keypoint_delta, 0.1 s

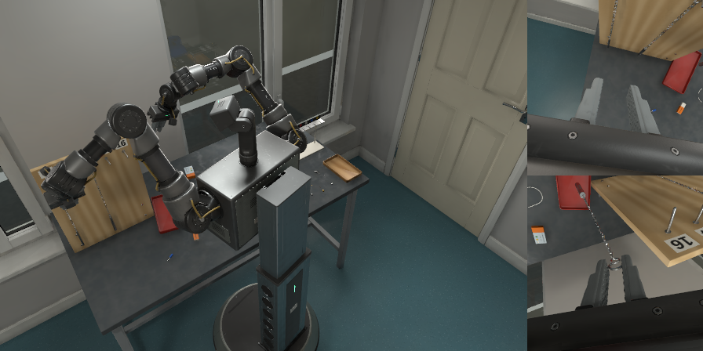R -457 973 1351, -48 87 8, -68 -31 -67, 18. L -686 1000 968, -29 86 41, 81 0 58, 32. Base. Camera 1465, -2 68 74, 100 2 0

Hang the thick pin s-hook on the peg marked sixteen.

R479503458500502485505503494 L500500501
